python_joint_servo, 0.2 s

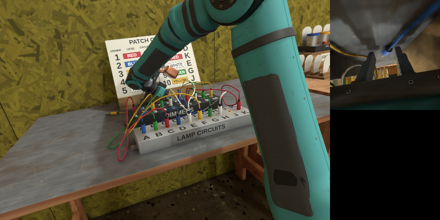R joints -5 14 104 -50 78 117, 744 -114 19, -6 -76 -65, 100 -8 0, 40. Camera 4 355 312, 81 -46 -36, -53 -84 -11
arm.servo_j([-0.079, 0.248, 1.810, -0.873, 1.369, 2.048])
arm.gripper.move(0.040)

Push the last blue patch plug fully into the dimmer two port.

arm.servo_j([-0.081, 0.251, 1.815, -0.882, 1.369, 2.054])
